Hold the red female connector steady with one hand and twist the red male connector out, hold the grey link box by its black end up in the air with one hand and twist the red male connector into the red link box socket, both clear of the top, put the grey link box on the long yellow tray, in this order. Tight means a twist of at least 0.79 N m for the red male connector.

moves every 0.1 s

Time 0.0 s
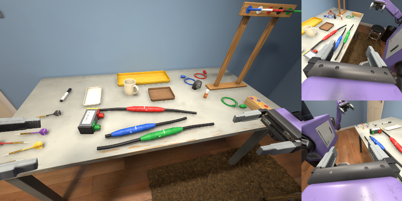C541 R567572300402520493492499600094e645600229 L440567286583533545545508411094e388612221

R505505497502496497500 L504497505496498499500
B505500504
B517500515
R505505501501496496500 B534501529
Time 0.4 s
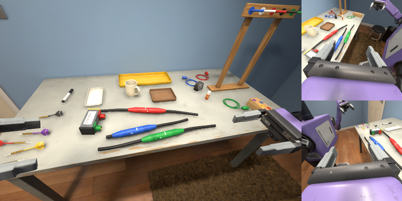C540 R566571302402520491491499600094e643601229 L439565289582535546546509412094e387612224

R503506503 L500500511 B548502542
R498505507 L497502512498499499500 B556502549
R493501510499499499500 B558503550
R491496509498501501500 L493505508502501500500 B554502549
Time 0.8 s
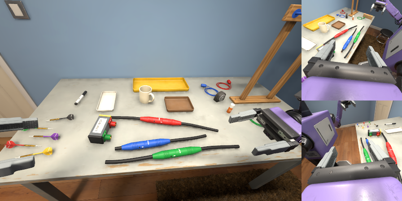C541 R565572301403523489489500599094e646597224 L437567289582534546547505412094e390612219

R504494499499501503500 L505497498503501502500 B542502538
R518498490 B525501520
R519505491502498499500 L517492499498499501500
R508507494 L505497506495498499500
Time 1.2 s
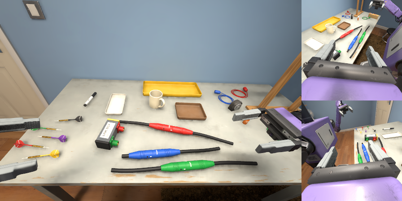C541 R566571302402517492493501600094e643600230 L439565288582535546545512411094e387613221

R501506494503495494500
R505506494 L502497504495498498500
R509507496
L506496506
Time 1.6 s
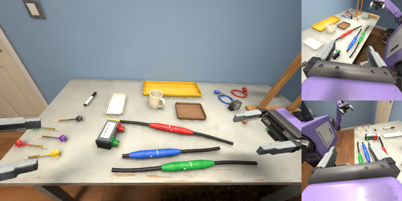C541 R567571302402519492492500600094e644600230 L440566288582535545545510411094e388612222

R504506496 L503497506496498498500
R504506495503496495500
hold
L504497505496498499500
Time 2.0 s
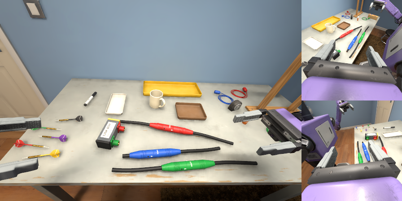C541 R567571301402520492492500600094e645600230 L440566289582534545545510411094e389612222

hold
hold
hold
hold
hold
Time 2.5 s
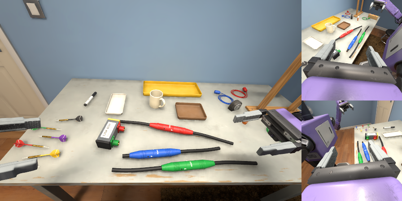C541 R567571301402520492491499600094e645600230 L440565288582534546545509411094e389612222

R504504499503497498500
R502501502504498499500
R499498506506499500500e509464520
R497495510508500501500e510460520
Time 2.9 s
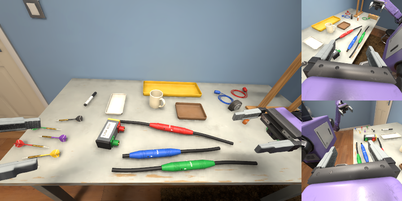C541 R566570303402518493493498600094e645600230 L440565288582534546545509411094e389612222

R494493514510501502500e511455520
R492491518513503504500e510453521
R489490524515505505500
R487489529517508505500 L504497505
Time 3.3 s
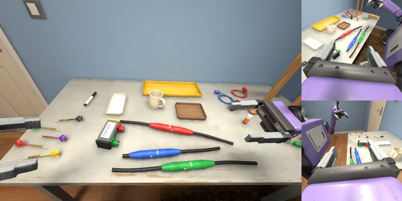C541 R563566309401513501499487599094e646595231 L440566288582534546545509411094e389612222

R485489535519510504500
R483490541521513503500
R482491546523515502500
R482495551525517500500
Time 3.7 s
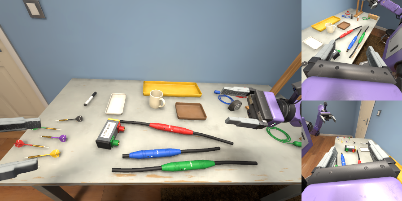C541 R556562323402504520517466592094e647590234 L440565288582534546545510411094e389612222

R481499555526520497500e500438543
R481504558527522493500e497439546
R480510559527524490500
R479515560527524486500
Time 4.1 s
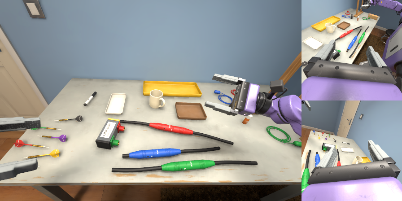C541 R551562341410500544536441572094e648580240 L440565288582534546545510411094e388612222

R479523560526525482500
R482530559525526478500
R484537555523527474500e475461570
R485543550521526470500e471466573
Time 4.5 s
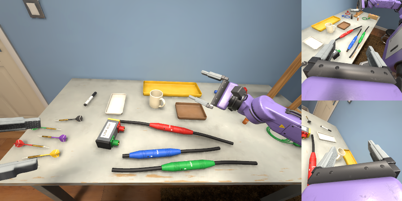C541 R546570359428504569536417543094e646574250 L440565288582534546545510411094e389612222

R487550544518526467500e467470575
R491555538513525464500e463473575
R497558531506524464500e459477574
R510559527493526468500e458479570
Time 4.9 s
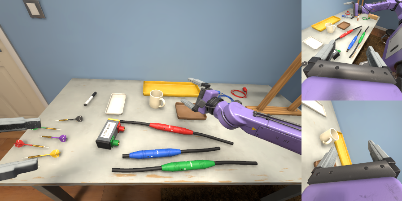C541 R543586370452516586511404524094e642572263 L440566288582534546545510411094e389612222

R528557522478529479500e459480562
R542550515466531492500e463478552
R546543504459531504500e467476543
R542535493457528511500e470475537
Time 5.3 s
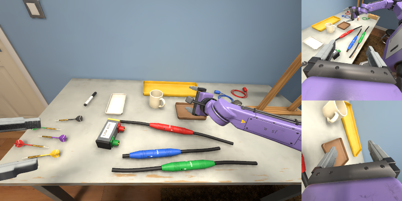C541 R552599374480543588510412546094e638571270 L440565288582534546545510411094e389612222

R535529483457525513500e471474534
R527524476457520513500e471474533
R520520470457514511500e471476533
R515514466458507508500e472477532
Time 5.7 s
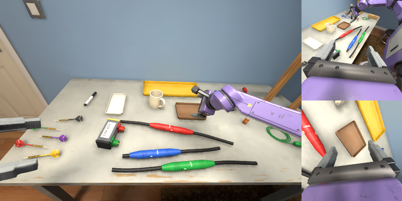C541 R562607366491579561536446576094e637568271 L440566288582534546545510411094e389612222

R510509465461499506500e472479532
R507503467465493506500e472480532
R505499471470489506500e473482531
R503495475475487507500
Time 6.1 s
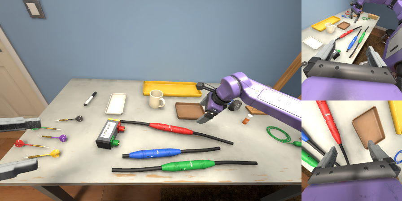C541 R564608356483594529533478592094e636567272 L440565288582534546545510411094e389612222

R501494479480487507500
R500493483484488507500
R499493487488490506500
R500494491491493505500
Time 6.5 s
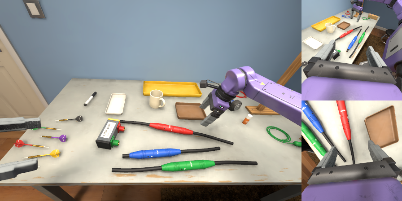C541 R563606350475596511523495597094e635567273 L440565288582534546545510411094e389612222

R500496495494495504500
hold
hold
hold
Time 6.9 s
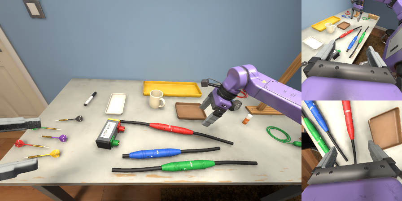C541 R563605348472596506520500598094e635567274 L440565288582534546545509411094e389612222

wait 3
R502503504
R503503505
hold
hold
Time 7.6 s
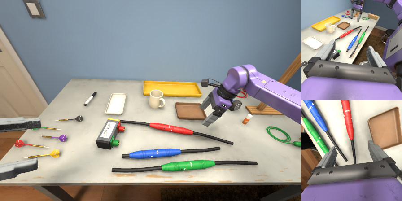C541 R563605349472596506520500598094e635567274 L440565288582534546545510411094e389612222

hold
hold
R497505503500499501466 L507500508496499500466e508509484
R491508504 L512503512495500501500e505503483
R481514506 L521508520494503503500e499491482
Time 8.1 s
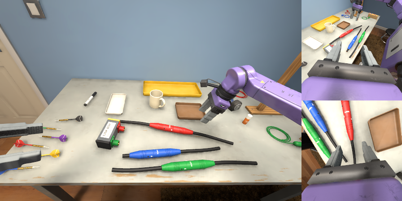C541 R562606350471596506519499598060e635567274 L441566289582536544544509411060e388611221

R474520507499500500500 L530513527493505505500e494479485
R469528508 L540519537492507508500e489469496
R469534508 L549523545492508510500e486461508
R474536507 L555526551492509511500
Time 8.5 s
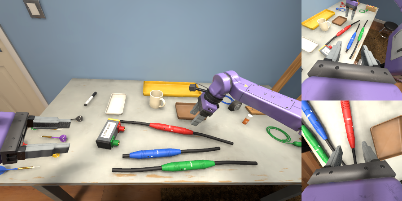C541 R553614351472596506520500598060e631568280 L452573299583545534534509406060e383597224

R482535505 L560529554493510512500
R490528504 L562531554494511514500
R496521502 L562534553496512515500
R499513502 L561533554497512515500
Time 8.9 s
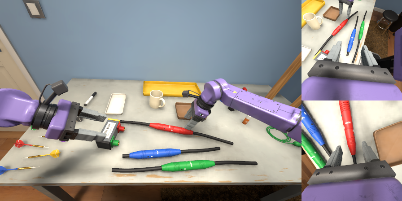C541 R549622352472596506520500598060e629571283 L469582313580557520521505402060e381569240

L561534554498512515500
R501504502 L561534553498512514500
R502503502499499501500 L560534552497511514500
L559534551498511513500
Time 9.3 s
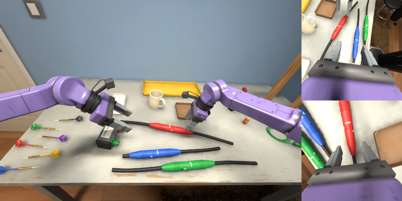C541 R549623352472596506519500598060e629571283 L486592328573568509508504400060e396547264

L559534551498511514500
L559534551499512514500
L558534552499512514500
L555534551499512514500
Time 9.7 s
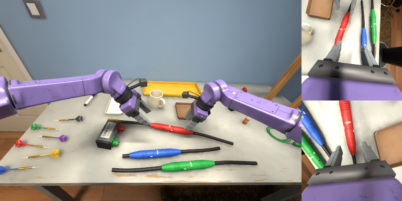C541 R549623352471596505519500598060e629572283 L504602342563578498495502400060e419543285

L551535550500512513500
L544536544500510512500
L536538538501508510500
L525537529501506508500
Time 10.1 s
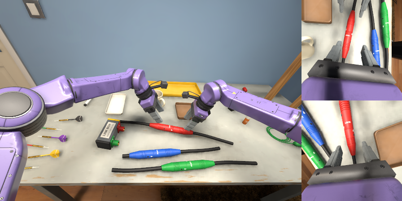C541 R549623352471596505519500598060e629572283 L517613354552585491483500401060e443551297

L516534522
L508528515500502503500
L503521510
L501513506500500501500
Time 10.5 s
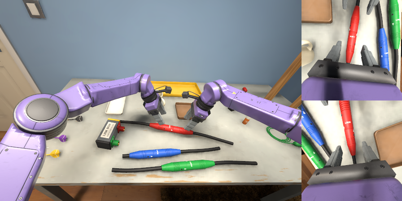C541 R549623352471596505519500598060e629572283 L520621357550586490480500402060e452557300

hold
hold
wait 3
R501502501 L501502505
L501503507
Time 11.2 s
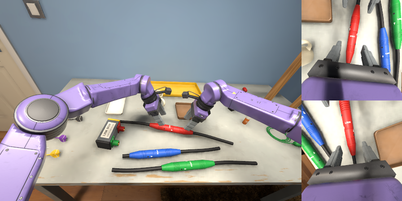C541 R549623352471596505519500598060e629572283 L520622357549586490481500402060e452558301

hold
R501502501
L501503505
hold
hold
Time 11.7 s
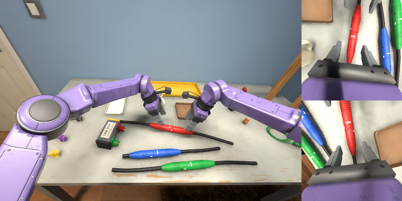C541 R549623352471596505519500598060e629572283 L520622358549586490481500402060e453559301

R501506501 L501506503
R501511500 L502511502
R502519500500501500500 L502519501
R502525499 L502525501e462503498
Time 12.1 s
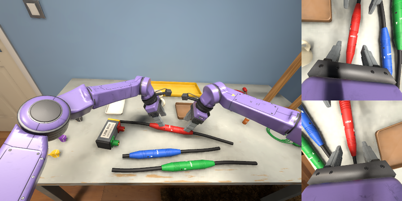C541 R549626351471596506519500598060e629572283 L521625357549586490481500402060e452559301

R502529500 L501530501
R501531500 L501532502
R501531501 L500531503500500501500
R501529501 L500530503
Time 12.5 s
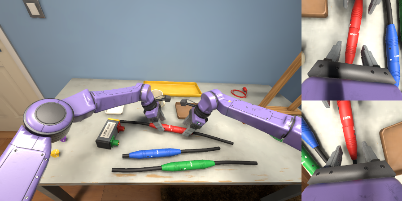C541 R549634351472596506520500598060e629575283 L521633357549586490481500402060e453562302

R501524501 L500525503
R501519501 L500519504
L500513504
hold
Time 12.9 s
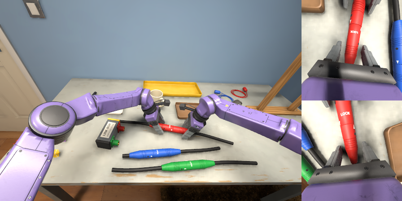C541 R549639351472596506520500598060e629577283 L521638357549587490481500402060e453565302

hold
R501502502500500501460 L501503503499500501460
R501502502500500501460 L501503503499500501460
R501502501500500501460 L501503503499500501460
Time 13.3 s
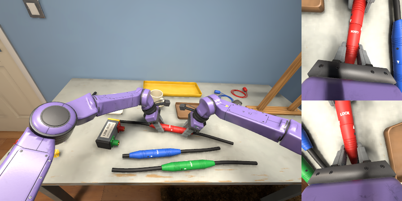C541 R549639351471596506520500598034e629577283 L521638357549587490481500402034e453566302

R501502501499500500490 L500503504500500500490
R501502501499500500490 L500503504500500501490
R501502501499500500490 L500503504500500501490
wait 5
R501500504507499499500 L501500505507500499500
R502498506515499497500 L501498507515500498500
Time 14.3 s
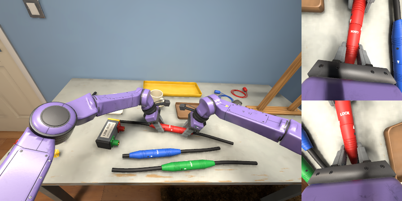C541 R549639351472596507520499598034e629577283 L521638357549587491480501402034e452565302

R502496509521500496500e490491510 L502496509522500496500
R503495509524500496500 L502494510525501496500
R502495509525500495500 L502494509525501496500
R503495509525500495500 L502495510526500496500
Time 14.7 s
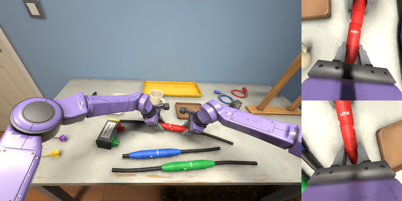C541 R549638353477593530520475595034e633578278 L521637359553584511481525405034e446560301

R503496509525499495500 L504497509525501496500
R502496509525499495500 L507498506525502496500e460479485
R502496509525499495500 L510500502525503497500e474472485
R502496509525499495500 L511502500525503497500
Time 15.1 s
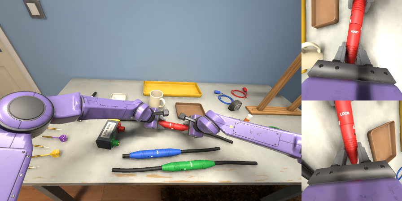C541 R550636356482582554518449584034e636578274 L522636361558575533483551415034e445553299

R501497510525499495500 L506501504525501497500
R501498509524498496500 L500498509524500496500
R500503506518498498500 L499502506519500498500
R499508502511498499500 L498507502
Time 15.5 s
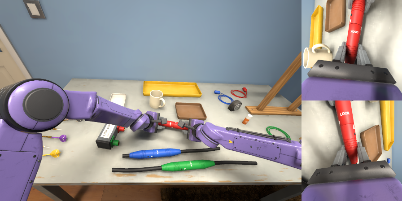C541 R550635358486567573514429569034e637580273 L522635363562561550486571431034e462541293

R499513496 L498511497
R498515493 L498514494
R498516493 L498515494
hold
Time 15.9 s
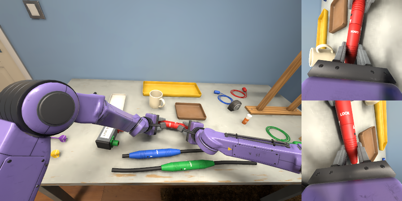C541 R550635357486561578513423562034e637581273 L521635363562556555487576437034e467539291

L498516495496500502500
hold
L498516495
hold
L498516495494500502500
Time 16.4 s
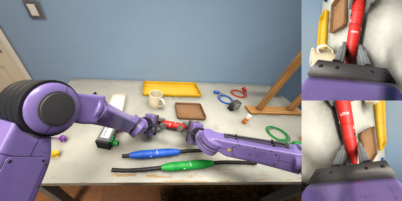C540 R550635358486560579513422562034e637581273 L521635363563555555488577438034e467539291

L499519494487500503500
L503526488479501506500
R498516494495499501500 L509530482473502508500
L504527487471500508500
